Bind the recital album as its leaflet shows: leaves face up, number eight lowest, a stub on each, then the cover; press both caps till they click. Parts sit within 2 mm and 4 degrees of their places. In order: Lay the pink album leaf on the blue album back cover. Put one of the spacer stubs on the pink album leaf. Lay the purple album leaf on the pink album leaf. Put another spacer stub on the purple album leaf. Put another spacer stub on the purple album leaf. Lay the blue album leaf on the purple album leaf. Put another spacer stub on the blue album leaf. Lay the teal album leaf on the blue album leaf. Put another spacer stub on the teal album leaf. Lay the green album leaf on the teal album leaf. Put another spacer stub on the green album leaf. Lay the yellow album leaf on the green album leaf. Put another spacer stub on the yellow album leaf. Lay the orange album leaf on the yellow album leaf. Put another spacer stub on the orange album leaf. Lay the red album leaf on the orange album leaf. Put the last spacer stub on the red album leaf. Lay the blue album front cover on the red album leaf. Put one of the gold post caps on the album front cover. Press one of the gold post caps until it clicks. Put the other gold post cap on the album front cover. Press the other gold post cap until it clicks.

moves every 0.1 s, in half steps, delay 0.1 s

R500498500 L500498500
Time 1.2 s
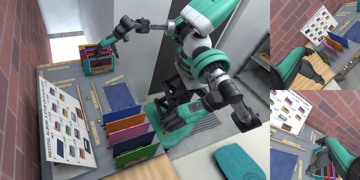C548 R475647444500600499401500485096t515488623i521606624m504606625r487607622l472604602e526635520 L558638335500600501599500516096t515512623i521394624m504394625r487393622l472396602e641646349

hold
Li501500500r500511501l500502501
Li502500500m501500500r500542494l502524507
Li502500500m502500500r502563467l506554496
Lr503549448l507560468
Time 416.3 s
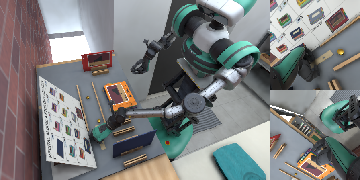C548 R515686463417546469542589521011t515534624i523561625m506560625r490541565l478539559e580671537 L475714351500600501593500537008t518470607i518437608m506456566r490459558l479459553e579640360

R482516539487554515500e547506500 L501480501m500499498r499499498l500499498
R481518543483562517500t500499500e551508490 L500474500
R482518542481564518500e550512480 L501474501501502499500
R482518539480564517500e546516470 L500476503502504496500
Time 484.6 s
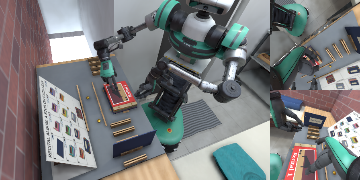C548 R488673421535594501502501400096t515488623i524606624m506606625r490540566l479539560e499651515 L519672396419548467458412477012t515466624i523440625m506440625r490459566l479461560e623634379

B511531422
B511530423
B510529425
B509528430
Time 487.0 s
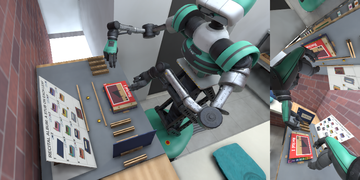C548 R484667454505598483488484402054t515510625i524578626m506580626r490540566l479539560e541651535 L513675411411533469490419443019t515470625i524436625m506436625r490459566l479461560e598646348

R510496487508484543500t500509500i500494500m500489500 L529500478540460536500
R512500489509484544500t500510500i500495500m500494500 L527498479540462539500
R510500490510484543500t500500499i500497499m500499499 L526498481542464541500
R511500492510486543500t500504499i499495499m500496499r500500499l500500499 L523498481540464542500
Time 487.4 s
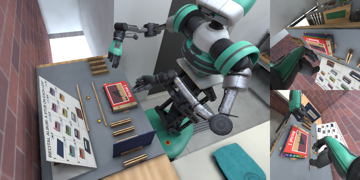C548 R485666452474596489505489401032t515521625i524569626m506568626r490540566l479539560e544651539 L519675406416522450530443423019t515470625i524436625m506436625r490459566l479461560e614655346

R511502492510486543500t500503500i500499500m500499500r500499500 L522498482540466542500
R511504492512486544500t500505500r500499500 L520496481541468543500
R510504490512486544500t500501500i500501500m500500501r500500501 L519494479541470546500
R510504490513486543500t501506499i500498499m500497499r500501499 L517496481541470546500
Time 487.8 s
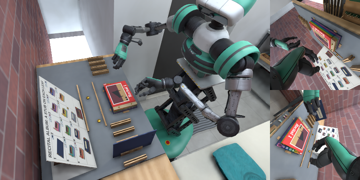C548 R486667450445583492517502401028t515524624i524567625m506567625r490540566l479539559e547651543 L524674401425516436562483423019t515470625i524436625m506436625r490459566l479461560e630663351

R511504492513486543500t500502500i500501500m500501500r500501500l500500501 L517496481541470543500
R510506493513486543500m500501500 L517494481543472545500
R510508493513488543500 L517494481543472545500e522524540
R510508493515488544500 L516496479543472545500e509522538
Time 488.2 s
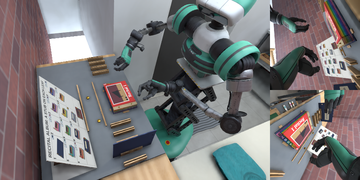C548 R487668448419559493524521405026t515526624i524567625m506567625r490541566l479539560e552651548 L529673395436516424575534444019t515470625i524436625m506436625r490459566l479461560e642670361

R510508493515488544500 L515494481544472546500e502522540
R510506493515488544500 L516494479544474546500
R510508493516488543500 L516494476546474545500
R510510493516488543500 L516494476547476543500
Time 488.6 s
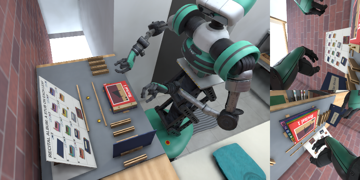C548 R489668447406534490523537410026t515526624i524567625m506567625r490541566l479539560e555652549 L533673391444521420567569472019t515470625i524436625m506436625r490459566l479461560e642673367

R509510495516490543500 L518492475547476543500
R510510496519490543500 L518494472547476543500
R511510495519490543500 L519494471547478543500
R511510495519490543500 L519494471547480543500
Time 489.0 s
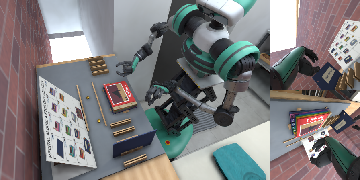C548 R491670445401504485515555418026t515526624i524567625m506567625r490541566l479539560e560655550 L537672385449533420541590511019t515470625i524436625m506436625r490459566l479461560e642677375

R511512495520492541500 L519492468547480543500
R511512495523494542500 L521494467549482542500
R514512495523494542500 L523496464551484542500
R517512495525496540500 L525496460550484544500e511502509
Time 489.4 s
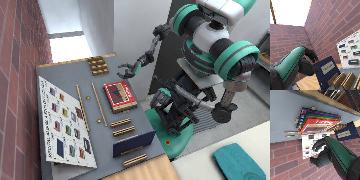C548 R493672444406476477499570428026t515526624i524567625m506567625r490541566l479539560e566659549 L541671378447544427507588548019t515470625i524436625m506436625r490459566l479461560e642679381

R518514496527498540500 L525496457550486544500
R523514498530502537500 L527498452551490542500
R527514499532506533500 L528500448551492542500
R533514499533510529500 L528502443550494544500
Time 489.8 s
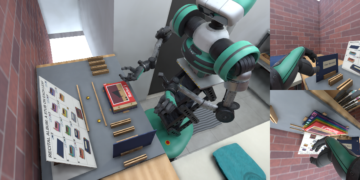C548 R499675443416456469478580445026t515526624i524567625m506567625r490541566l479539560e572663547 L547672369437551441477560577019t515470625i524436625m506436625r490459566l479461560e646679382

R534516501535516525500 L527504438550496544500
R534514504535518519500 L523510431549498542500
R531512504529520513500 L514516428546502539500
R524508502522516509500 L498518441535504530500e536478477
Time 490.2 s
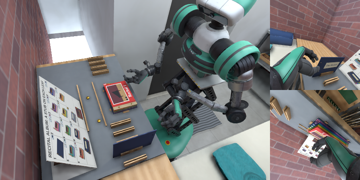C548 R506678443420450466458586470026t515526624i524567625m506567625r490541566l479539560e577668544 L551674355422547459462517591019t515470625i524436625m506436625r490459566l479461560e657675380

R517506500514512506500 L487516457521502519500
R507502502507506502500 L486510477510502507500
hold
hold
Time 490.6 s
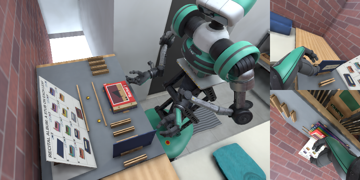C548 R509680443420450467454587482026t515526624i524567625m506567625r490541566l479539560e580671540 L549677348415542467463499593019t515470625i524436625m506436625r490459566l479461560e662672377

hold
hold
hold
L485504493
L471512484
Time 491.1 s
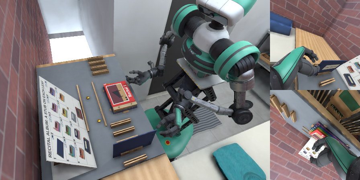C548 R509680444420450467454587481026t515526624i524567625m506567625r490541566l479539560e580671540 L549677348416542467463500593019t515470625i524436625m506436625r490459566l479461560e662672376

L464516482
L464514485
L469512488e470508495
L475510491e478504494
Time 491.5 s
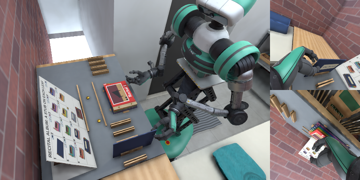C548 R509680444420450467454587481026t515526624i524567625m506567625r490541566l479539560e580671540 L542680344416542467463500593019t515470625i524436625m506436625r490459566l479461560e655675377

L486506494
L496500498
hold
hold
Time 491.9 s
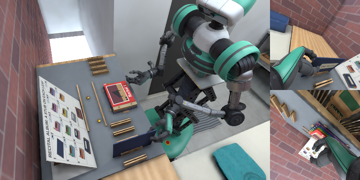C548 R509680444420450467454587481026t515526624i524567625m506567625r490541566l479539560e580671540 L538682343416542467463500593019t515470625i524436625m506436625r490459566l479461560e652675376

Lt500493500i500505500m500505500
hold
Lt500493500i500506500m500505500
Lt500494500i500506500m500505500
Lt500494500i500506500m500505500
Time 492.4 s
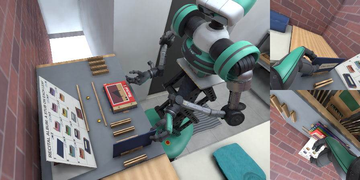C548 R509680444420450467454587481026t515526624i524567625m506567625r490541566l479539560e580671540 L539682343416542467463500593008t515464625i524441626m506441625r490459566l479461560e652675376

Lt500495500i500506500m500505500
Lt500498499i499501499m500505500
Lt501492497i499504498m500502498
Lt502481493i498508497m499506496r500500498l500500498
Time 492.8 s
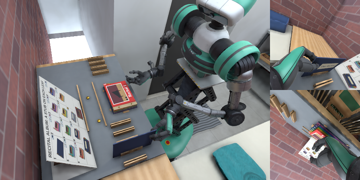C548 R509680444420450467454587481026t515526624i524567625m506567625r490541566l479539560e580671540 L539682343416542467463500593001t515461626i524445626m506445626r490459566l479461560e652675376

Lt503473488i497512495m499510494r500500497
Lt503473487i497513494m499511494r500500497l501500497
Lt503474488i497514494m499512494r500500497
Lr500500497l501499497
